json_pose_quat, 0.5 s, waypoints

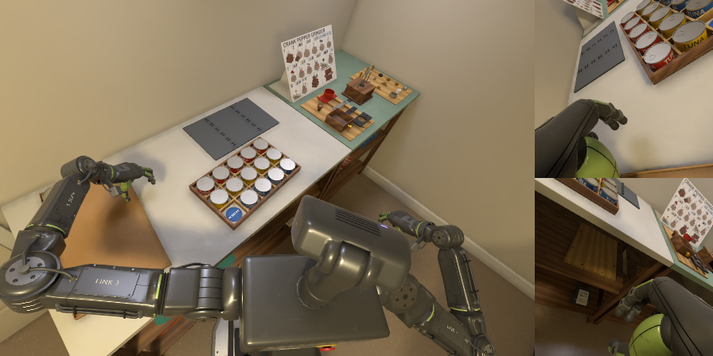R 275 -398 35, 7 5 -100, 92 38 9, 28, tips 15 25 124, 24 68 125, 6 69 125, -10 40 66, -22 39 59. L 422 483 79, 0 -1 -100, -78 63 -1, 82, tips 15 2 124, 24 -95 125, 6 -96 125, -10 -40 66, -21 -39 59. Base. Camera -90 165 851, 59 -14 -80, -7 -99 12
{"right": {"position": [0.275, -0.398, 0.035], "rotation": [0.016, 0.557, 0.830, 0.041], "gripper": 0.028, "thumb": [0.015, 0.025, 0.124], "index": [0.024, 0.068, 0.125], "middle": [0.006, 0.069, 0.125], "ring": [-0.010, 0.040, 0.066], "little": [-0.022, 0.039, 0.059]}, "left": {"position": [0.422, 0.483, 0.079], "rotation": [0.003, 0.431, -0.902, 0.005], "gripper": 0.082, "thumb": [0.015, 0.002, 0.124], "index": [0.024, -0.095, 0.125], "middle": [0.006, -0.096, 0.125], "ring": [-0.010, -0.040, 0.066], "little": [-0.021, -0.039, 0.059]}, "base": [0.000, 0.000, 0.000]}

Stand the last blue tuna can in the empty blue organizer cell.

{"right": {"index": [0.024, 0.069, 0.125], "ring": [-0.010, 0.040, 0.065]}, "left": {"position": [0.424, 0.653, 0.079], "rotation": [-0.001, 0.685, -0.728, -0.002], "gripper": 0.083, "little": [-0.022, -0.039, 0.058]}}
